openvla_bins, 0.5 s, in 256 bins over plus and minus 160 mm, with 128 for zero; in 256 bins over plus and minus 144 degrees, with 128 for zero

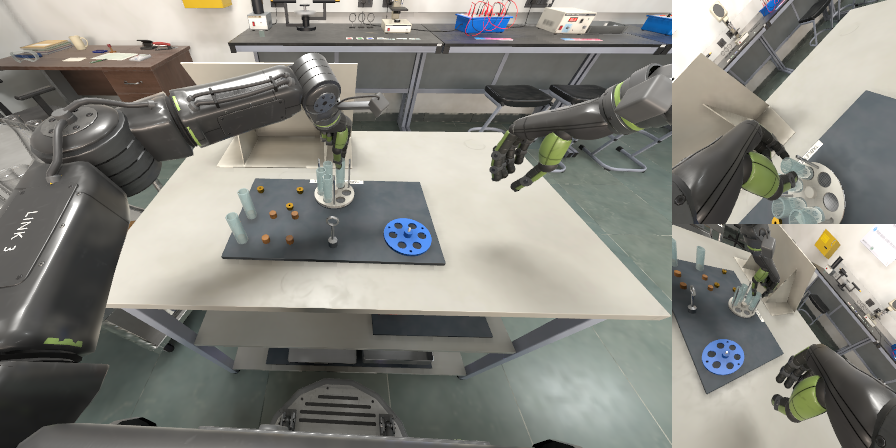R 294 -78 399, 0 66 75, -47 -66 59, 16, tips 15 31 124, 22 62 125, 4 62 125, -13 62 121, -28 65 109. L 10 -158 577, 0 67 74, -27 72 -64, 10, tips 16 -29 124, 16 -62 125, 7 -45 63, -10 -42 56, -22 -42 51. Base. Head 2 48. Camera 1274, 0 -67 -74

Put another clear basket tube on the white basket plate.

128 128 128 128 128 128 43 128 128 128 128 128 128 128 128 128 128 128 128 128 128 128 127 130 130 128 128 128 0 128 128 128 128 128 128 128 128 128 128 128 128 128 128 128 128 128 128 128 128
